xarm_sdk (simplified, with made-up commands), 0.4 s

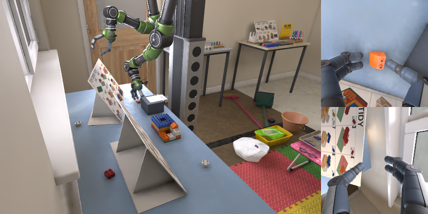R 410 -171 342, 70 9 -70, 71 -3 70, 46, tips 0 -32 146, 12 31 147, -12 32 147. L 206 -42 9, -1 6 -100, -15 99 6, 46, tips 0 32 129, 12 -31 130, -12 -31 130. Base. Camera 629 1199 660, -38 -80 -47, -91 42 1
right.set_servo_cartesian([410.2, -170.7, 342.1, 135.0, -4.8, 92.6])
right.set_gripper_position(311)
right.move_thumb(0.0, -31.8, 145.6)
right.move_index(11.5, 31.1, 146.9)
right.move_middle(-11.5, 31.6, 146.9)
left.set_servo_cartesian([206.3, -41.9, 8.8, 176.3, -0.2, -171.4])
left.set_gripper_position(307)
left.move_thumb(0.0, 31.8, 129.3)
left.move_index(11.5, -30.9, 130.3)
left.move_middle(-11.5, -30.9, 130.4)
base.move(0.0, 0.0, 0.0)

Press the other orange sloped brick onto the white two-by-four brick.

right.set_servo_cartesian([410.2, -170.8, 342.0, 135.0, -4.8, 92.6])
right.move_thumb(0.0, -32.0, 145.6)
right.move_index(11.5, 31.6, 146.9)
right.move_middle(-11.5, 31.3, 146.9)
left.set_servo_cartesian([207.1, -45.6, -1.3, 179.9, -0.3, -171.4])
left.set_gripper_position(273)
left.move_thumb(0.0, 30.1, 129.9)
left.move_index(11.5, -29.8, 131.3)
left.move_middle(-11.5, -29.9, 131.4)
base.move(0.0, 0.1, 0.0)
